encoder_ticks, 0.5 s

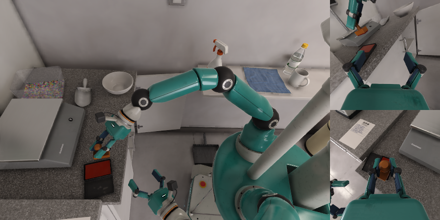R joints -29 52 60 14 29 142, 669 176 449, 50 65 -58, 79 -61 -1, 23. L joints 26 24 138 115 66 -26, 508 187 361, 80 -60 -7, -57 -70 -44, 96. Torso joints 314. Camera 396 442 1048, 12 -64 -76, -97 -24 5
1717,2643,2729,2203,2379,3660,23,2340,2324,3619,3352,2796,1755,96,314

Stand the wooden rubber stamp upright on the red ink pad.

1728,2756,2625,2296,2387,3541,0,2341,2324,3618,3350,2797,1756,96,314
